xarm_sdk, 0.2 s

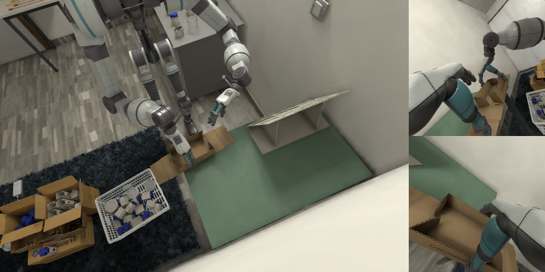R 621 -20 809, 0 0 -100, 99 12 0, 119, tips 16 -15 149, 30 136 150, 8 134 152. L 525 202 873, 37 -51 -78, -46 63 -63, 119, tips 22 14 152, 30 -130 153, 6 -130 155. Base. Camera 1081 0 1820, -45 9 -89, 36 93 -9
right.set_servo_cartesian([620.6, -19.6, 808.6, 179.7, -0.1, 96.6])
right.set_gripper_position(850)
right.move_thumb(15.9, -14.8, 149.0)
right.move_index(29.5, 135.7, 149.7)
right.move_middle(7.6, 134.0, 151.7)
left.set_servo_cartesian([525.2, 201.7, 873.0, -141.1, 0.0, -143.8])
left.set_gripper_position(850)
left.move_thumb(21.8, 14.1, 151.7)
left.move_index(29.6, -129.5, 153.4)
left.move_middle(6.0, -130.2, 154.6)
base.move(0.0, 0.0, 0.0)

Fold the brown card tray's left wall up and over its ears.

right.set_servo_cartesian([620.8, -20.5, 805.8, 179.7, -0.1, 96.7])
right.set_gripper_position(817)
right.move_thumb(14.4, -6.0, 150.1)
right.move_index(28.9, 123.5, 153.7)
right.move_middle(7.9, 129.1, 152.6)
left.set_servo_cartesian([520.8, 237.4, 846.6, -137.9, -0.1, -145.8])
left.set_gripper_position(769)
left.move_thumb(21.8, 3.0, 153.7)
left.move_index(29.6, -120.5, 154.4)
left.move_middle(6.0, -124.2, 154.6)
